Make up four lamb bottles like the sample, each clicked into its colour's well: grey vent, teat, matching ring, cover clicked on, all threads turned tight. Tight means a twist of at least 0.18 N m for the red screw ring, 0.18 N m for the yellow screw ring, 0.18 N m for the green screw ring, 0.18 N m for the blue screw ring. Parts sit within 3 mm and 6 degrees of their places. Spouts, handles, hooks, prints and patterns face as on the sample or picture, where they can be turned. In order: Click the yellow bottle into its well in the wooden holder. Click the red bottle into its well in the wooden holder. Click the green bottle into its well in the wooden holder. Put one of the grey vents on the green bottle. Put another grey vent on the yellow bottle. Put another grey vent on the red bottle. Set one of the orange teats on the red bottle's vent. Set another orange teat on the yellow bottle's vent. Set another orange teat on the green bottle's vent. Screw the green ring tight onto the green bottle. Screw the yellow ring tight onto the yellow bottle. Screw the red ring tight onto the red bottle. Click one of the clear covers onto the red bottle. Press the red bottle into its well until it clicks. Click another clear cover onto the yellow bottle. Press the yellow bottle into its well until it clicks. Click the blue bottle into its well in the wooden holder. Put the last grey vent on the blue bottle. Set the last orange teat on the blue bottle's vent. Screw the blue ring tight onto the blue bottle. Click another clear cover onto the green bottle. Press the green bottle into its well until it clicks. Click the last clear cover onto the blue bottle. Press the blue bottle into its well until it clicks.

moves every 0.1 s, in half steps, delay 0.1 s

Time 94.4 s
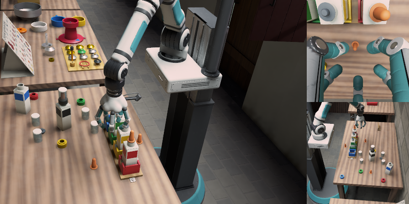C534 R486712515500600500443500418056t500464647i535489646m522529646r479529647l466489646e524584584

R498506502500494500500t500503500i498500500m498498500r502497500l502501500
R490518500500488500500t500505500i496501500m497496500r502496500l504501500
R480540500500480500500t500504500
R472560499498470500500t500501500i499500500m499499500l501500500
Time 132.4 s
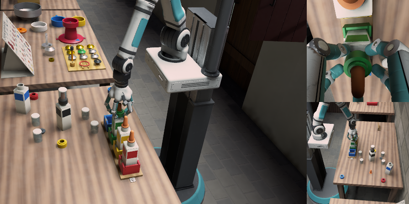C534 R490728558500600500411500546049t500467646i531490647m519526646r481527646l469490646e524578599

R501496504500400500500
R502496502500400500500
R502496502500398500500
R502498502500398500500
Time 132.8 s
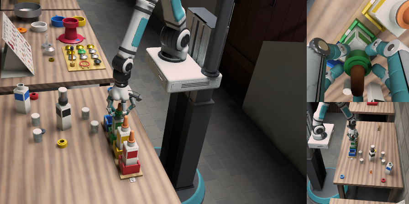C534 R490728559500600500404500472049t500467646i531490647m520526646r481527646l469490646e524578599

R502498502500400500500
R500496502500400500500
R500496502500398500500
R502496502500398500500
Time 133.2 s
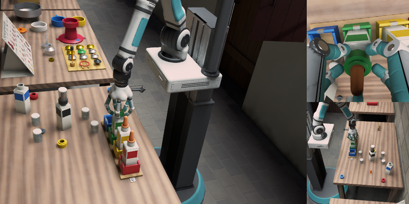C534 R490727559500600500460500408049t500467646i531490647m520526646r481527646l469490646e524577599

R502496502500402500500
R502498502498414500500
R502498502498432500500
R499498504500460500500
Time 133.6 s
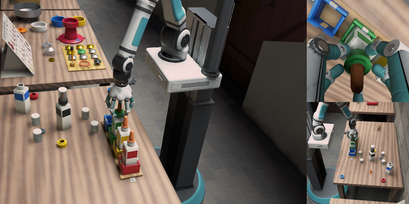C534 R490727559500600500523500403049t500467646i531490647m520526646r481527646l469490646e524577599

hold
hold
R502498502
R502498502500500502500t500501500i498500500m499499500r500499500
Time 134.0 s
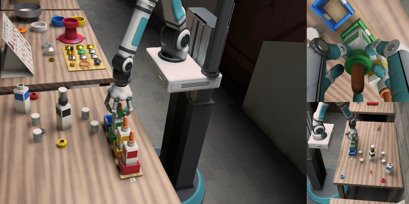C534 R490727559500600500529500404049t500467646i531490647m520526646r481527646l469490646e524577599

R502498502500494502500t500504500i495501500m497497500r502496500l503501500
R502498502500488500500
Rt500504500i495502500m497496500
R500500502500506500500t500504500i495502500m497496500r502497500l504501500
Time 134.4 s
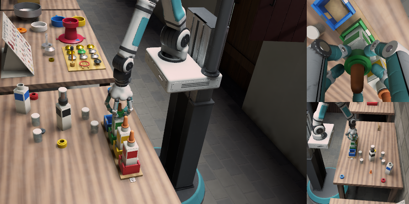C534 R490727559500600500534500406043t500471646i527491647m517524647r483524646l471490646e524577599

R500500502500530500500t500505500i500500499m499498500r500501500
R500500502500552500500t500499500i500500499m500500499l503501500
R500502502498578500500t500503499i494502498m496495498r503496499l503501499
R502504502498596500500t500509496i485505494m491488494r508489495l510503495
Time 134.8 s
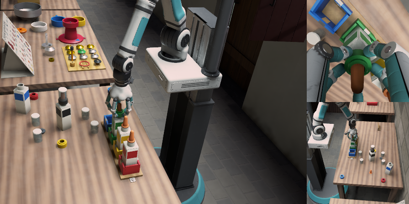C534 R490727559500600500497500400041t500472647i527491647m518523647r483524646l473491646e524577599

R502504502500604500500t500515493i478508489m486483490r512483490l517505491
R500504502500606500500t500516492i477509488m486482489r513483489l519506490
R500504502500606500500i478508489
R500504502500606500500r513484490
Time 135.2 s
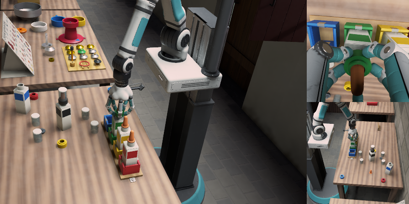C534 R490728559500600500433500426038t500474646i525491646m516522646r484522646l474492645e524578599

R500504502500604500500i479508489
R500504502500604500500
R500504502500606500500
R500506502500606500500
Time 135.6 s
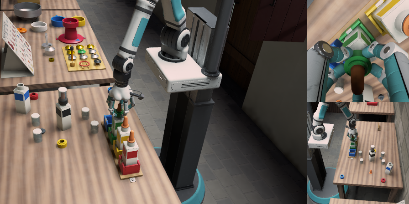C534 R490728559500600500400500506038t500474646i525491646m516522646r484522646l474492645e524578599

R499506504500606500500
R499506504500606500500
R502506502500598498500
R502506502500582498500i480511489r511483490l519503491
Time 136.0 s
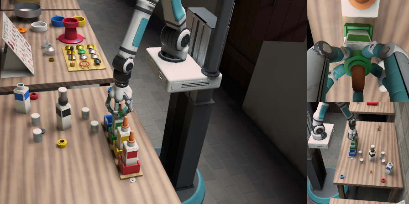C534 R490728559500600499427500568038t500474646i524490646m517521646r486523646l474493645e524578599

R499506504500566500500
R499506504500548500500i481513489r509481490l519500491
R502506502500532498500i481515489m483486490r507480491l520497491
hold
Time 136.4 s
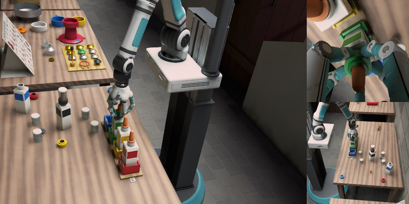C534 R490728559500600499462500593037t500474646i524488646m520519646r488525645l473496645e524578599

R501506504502506500500i482517489m480488490r505479491l521494491
hold
Ri482518489m480489490r504478490l521493491
hold
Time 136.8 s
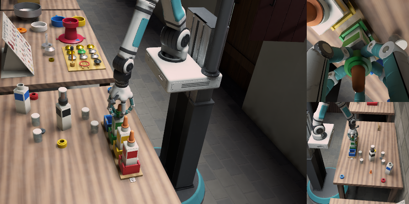C534 R490728559499600500466500594037t500474646i524489646m519519646r487524645l474495645e524578599

R501506504500512498500i482518489m480488490l522492491
R501506504500534498500
R501506504500550500500i483519489m480489490r504478490l522491491
R502506502500556500500
